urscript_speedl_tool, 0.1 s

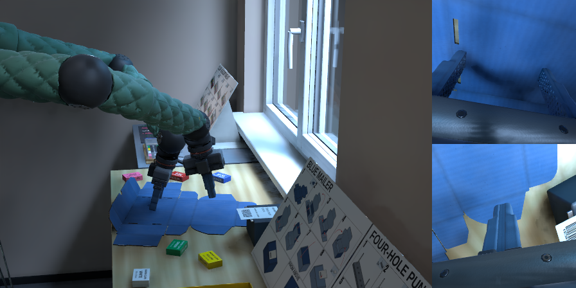R -13 702 1780, 23 97 -2, 97 -23 -9, 0. L -187 781 1921, -26 97 3, -9 0 -100, 90. Base. Camera 798, 0 30 95, 100 0 0

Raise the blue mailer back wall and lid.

speedl(in_tool([0.139, 0.192, 0.087, 0.24, 0.07, 0.01]), a=5) # right
rq_move(254) # right
speedl(in_tool([0.001, -0.003, 0.001, 0.00, 0.00, 0.00]), a=5) # left
rq_move(46) # left
set_base([0.000, 0.000, 0.00])
